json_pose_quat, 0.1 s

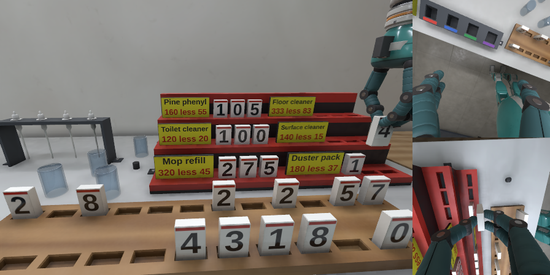R 387 -457 146, -4 2 -100, -95 30 5, 7, tips 0 -13 145, 12 11 147, -12 11 146. L 361 320 295, 1 0 -100, 0 -100 0, 126, tips 0 75 145, 12 -74 147, -12 -74 147. Base. Head -21 18. Camera 195 -34 216, 89 -34 -31, -36 -93 0
{"right": {"position": [0.387, -0.457, 0.146], "rotation": [0.013, 0.590, -0.807, -0.020], "gripper": 0.007, "thumb": [0.000, -0.013, 0.145], "index": [0.012, 0.011, 0.147], "middle": [-0.012, 0.011, 0.146]}, "left": {"position": [0.361, 0.320, 0.295], "rotation": [0.001, -1.000, 0.000, -0.003], "gripper": 0.126, "thumb": [0.000, 0.075, 0.145], "index": [0.012, -0.074, 0.147], "middle": [-0.012, -0.074, 0.147]}, "base": [0.000, 0.000, 0.000], "head": [-0.367, 0.314]}

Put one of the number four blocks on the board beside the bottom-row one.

{"right": {"position": [0.401, -0.488, 0.117], "rotation": [0.013, 0.591, -0.806, -0.015], "gripper": 0.000, "thumb": [0.000, -0.001, 0.139], "index": [0.012, 0.001, 0.143], "middle": [-0.012, 0.001, 0.142]}}
